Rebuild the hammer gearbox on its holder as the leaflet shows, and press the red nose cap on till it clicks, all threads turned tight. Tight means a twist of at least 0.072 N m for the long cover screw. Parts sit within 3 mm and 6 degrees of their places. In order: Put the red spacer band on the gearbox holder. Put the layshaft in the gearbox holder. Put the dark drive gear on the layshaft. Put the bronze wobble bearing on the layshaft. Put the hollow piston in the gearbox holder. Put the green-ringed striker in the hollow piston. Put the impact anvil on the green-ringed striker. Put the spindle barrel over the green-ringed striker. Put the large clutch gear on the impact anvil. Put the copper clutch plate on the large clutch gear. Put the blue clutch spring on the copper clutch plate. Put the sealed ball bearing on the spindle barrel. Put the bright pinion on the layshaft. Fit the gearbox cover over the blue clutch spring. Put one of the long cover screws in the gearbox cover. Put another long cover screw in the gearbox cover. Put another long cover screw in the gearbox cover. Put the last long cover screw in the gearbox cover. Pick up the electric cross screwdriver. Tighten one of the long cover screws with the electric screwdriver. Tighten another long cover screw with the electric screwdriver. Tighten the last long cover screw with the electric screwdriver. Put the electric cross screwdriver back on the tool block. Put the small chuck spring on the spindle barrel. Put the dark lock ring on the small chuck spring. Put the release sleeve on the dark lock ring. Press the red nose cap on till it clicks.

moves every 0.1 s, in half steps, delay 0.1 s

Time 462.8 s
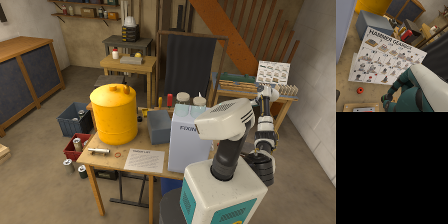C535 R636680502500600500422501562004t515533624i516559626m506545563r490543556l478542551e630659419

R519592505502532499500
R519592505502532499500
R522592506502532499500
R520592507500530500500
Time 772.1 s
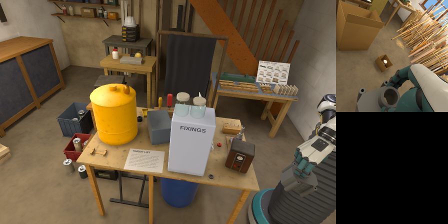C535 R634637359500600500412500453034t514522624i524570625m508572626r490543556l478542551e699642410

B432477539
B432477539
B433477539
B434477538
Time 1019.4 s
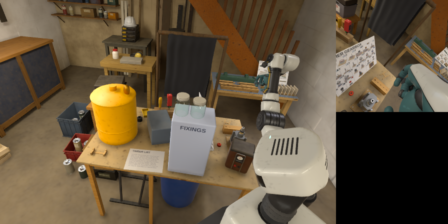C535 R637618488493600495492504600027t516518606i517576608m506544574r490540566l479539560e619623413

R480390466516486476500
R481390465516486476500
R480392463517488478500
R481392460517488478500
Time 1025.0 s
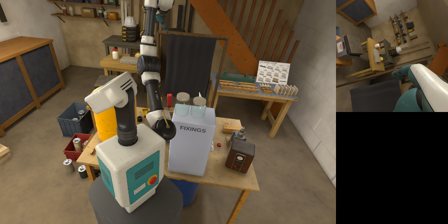C535 R488553539525585546440476577096t515488623i523606624m506606625r490540566l479539560e479584466

B540517512
B536515511
B533513510
B531512510
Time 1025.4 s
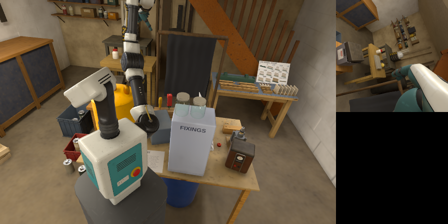C535 R465552547523585547438476574096t515488623i523606624m506606625r490540566l479539560e458584474

B528511508
B525510507
B521509506
B517507506
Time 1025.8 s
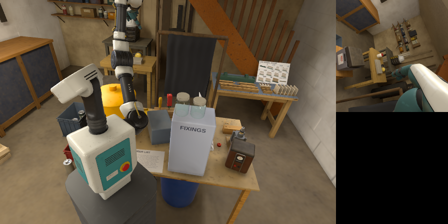C535 R450553552522585548436476573096t515488623i523606624m506606625r490540566l479539560e444584479

B513506504
B509504503
B505502502
hold
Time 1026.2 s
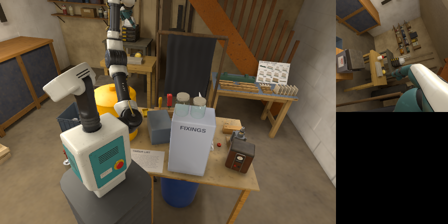C535 R443552554522585548435476572096t515488623i523606624m506606625r490540566l479539560e436584481

hold
hold
hold
hold
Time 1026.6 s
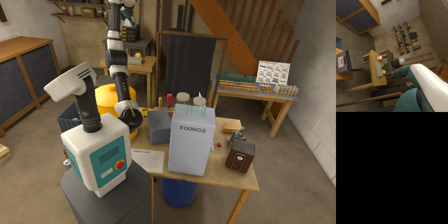C535 R443552554521585548435475572096t515488623i523606624m506606625r490540566l479539560e436584482

R498496497
hold
hold
hold
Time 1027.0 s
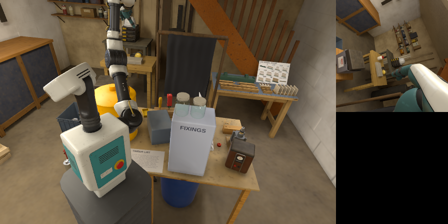C535 R443552554522585548435476572096t515488623i523606624m506606625r490540566l479539560e436584482

hold
R499500494
R497512495e502516503
R498528497e502532503
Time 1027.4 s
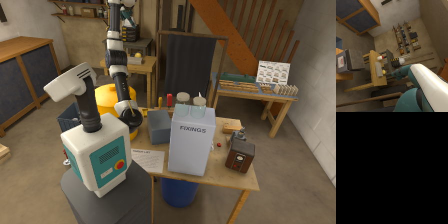C535 R443553554521585548435475572096t515488623i523606624m506606625r490540566l479539560e436584482

R499544498e501548506
R499552498e498558513
R498546497e498550508
R500542496e500544504
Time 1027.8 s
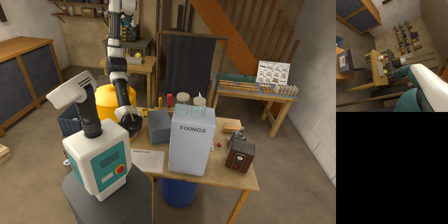C535 R442563555522585548435476572096t515488623i523606624m506606625r490540566l479539560e434594484

R499540494e500544504
R500540493500500500500e501546506
R501538495e501542506
R501538495e501542506
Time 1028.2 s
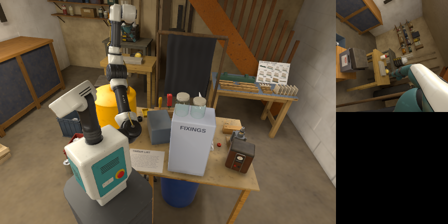C535 R442573555522585548435476572096t515488623i523606624m506606625r490540566l479539560e434604485

R501538495e500542504
R501530495e502534499
R503516493e504518495
R504500491
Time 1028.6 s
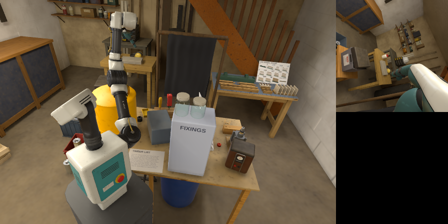C535 R442581555522585548435476572096t515488623i523606624m506606625r490540566l479539560e433612485

hold
hold
hold
hold
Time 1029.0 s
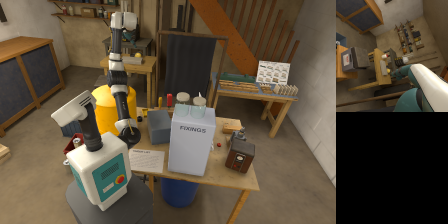C535 R443580554521585548435476572096t515488623i523606624m506606625r490540566l479539560e434612484

hold
hold
hold
hold
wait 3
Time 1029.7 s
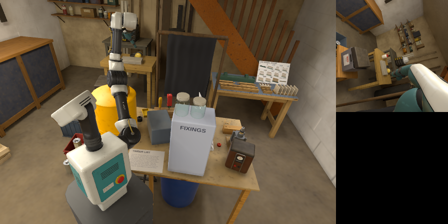C535 R443581554522585548435476572096t515488623i523606624m506606625r490540566l479539560e433613484

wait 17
R502518511495500508500t500508501i500494501m500495500
R502542527489498513500t500516501i500484501m500488500
R506568545481496518500t500515501i500485501m500488500
R508580553477494523500t500512500i500488500m500488500
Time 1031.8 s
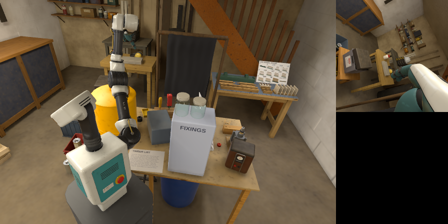C535 R443585557517588545436475573088t515496624i523598625m506601625r490540566l479539560e435615487

R508590553473494525500t500506500m500489500
R505592548475494524500t500505500i500495500m500495500
R504594542476492522500m500495500
R506598538477490521500t500505500m500499500l500500499
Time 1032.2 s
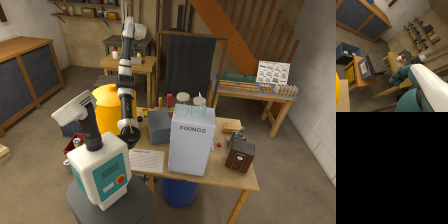C535 R443604568501596528437478574063t515508624i523586625m506587625r490540566l479539560e442625495

R509600534476488519500t500499500l500499500
R511602531476486519500t500499500m500499500
R511604526478486518500
R511606522482484517500
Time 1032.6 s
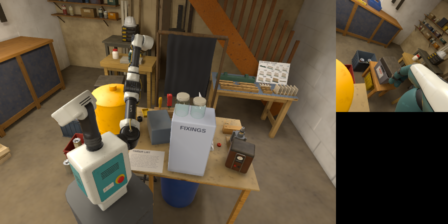C535 R444626576486598510433483572060t515509624i523584625m506585625r490540566l479539560e451637501

R511606514484482516500l500501500
R512606509485482514500
R513606506487482513500
R513608502491482512500
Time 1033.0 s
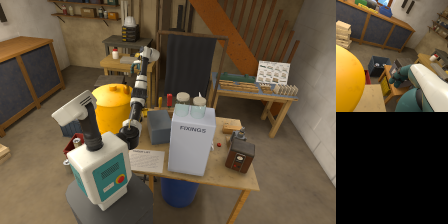C535 R446648580475597495426484566060t515509624i523584625m506585625r490540566l479539560e461650504

R512608500494482510500
R511606498498482508500
R507606496500484504500
R506608494503486501500
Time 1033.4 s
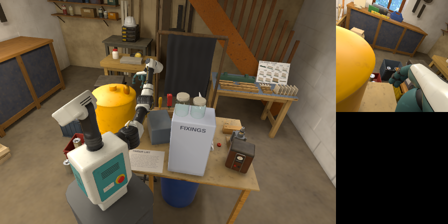C535 R448671581470594487419482556060t515509624i523584625m506585625r490540566l479539560e470663504

R502608496505486497500
R499608498506488494500
R496606498508492490500
R497604495509492488500
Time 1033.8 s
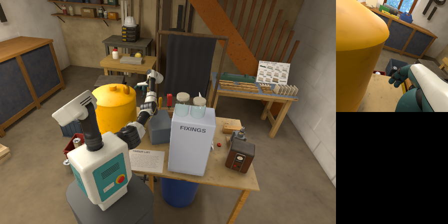C535 R449695581472595486414482547060t515509624i523584625m506585625r490540566l479539560e476674502

R500598496508494486500
R497590495508494486500
R497584495510496485500
R497580495510496485500
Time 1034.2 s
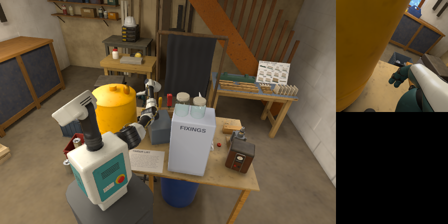C535 R449716582482598490410488542060t515509624i523584625m506585625r490540566l479539560e478683500

R498578492509496483500
R498576492509494483500
R500568493510496485500
R500554493509496488500
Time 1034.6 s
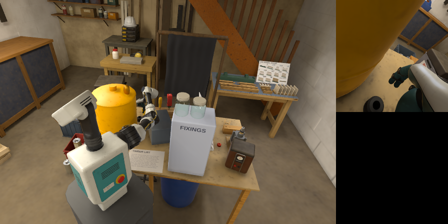C535 R449734582494600496408496538060t515509624i523584625m506585625r490540566l479539560e478691497

R501528495
hold
hold
hold
